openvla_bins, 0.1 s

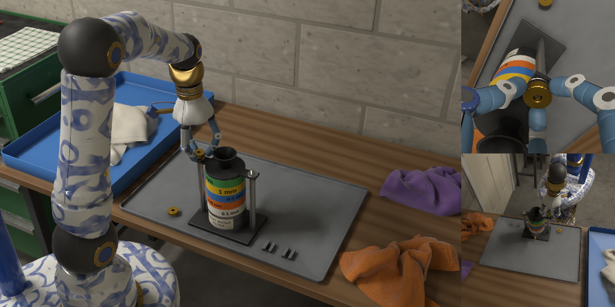R -75 -6 1236, 9 83 55, 45 -53 72, 26, tips 0 -21 146, 18 10 147, -19 10 147. Base. Camera 912, -3 -81 -58

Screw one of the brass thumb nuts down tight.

128 127 127 124 98 107 51 128 127 128 129 129 128 127 129 128 128 128 128
